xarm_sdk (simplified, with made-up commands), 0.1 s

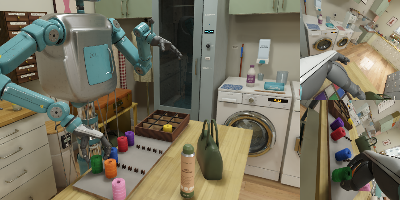R 378 -386 68, 24 -21 -95, 76 65 5, 47, tips 15 16 124, 21 78 125, 4 78 125. L 464 165 394, 67 -59 -45, -48 -81 35, 96, tips 15 12 123, 21 -106 124, 4 -106 125. Base. Camera 922 -1004 551, -43 85 -31, 90 44 -2
right.set_servo_cartesian([378.3, -386.3, 68.0, 177.0, 18.3, 129.8])
right.set_gripper_position(418)
right.move_thumb(15.2, 15.6, 124.0)
right.move_index(21.2, 77.8, 125.2)
right.move_middle(3.9, 77.8, 125.0)
left.set_servo_cartesian([463.9, 164.6, 394.0, 141.8, -55.4, 2.3])
left.set_gripper_position(850)
left.move_thumb(15.1, 11.9, 123.1)
left.move_index(21.2, -105.6, 124.2)
left.move_middle(4.1, -106.2, 125.3)
base.move(0.0, 0.0, 0.0)

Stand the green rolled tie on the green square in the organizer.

right.set_servo_cartesian([378.4, -386.3, 68.1, 177.0, 18.3, 129.8])
right.set_gripper_position(340)
right.move_thumb(15.2, 19.6, 124.0)
right.move_index(21.2, 72.8, 125.2)
right.move_middle(3.9, 72.8, 125.0)
left.set_servo_cartesian([463.9, 164.8, 394.1, 141.8, -55.4, 2.3])
base.move(0.0, -0.1, 0.0)
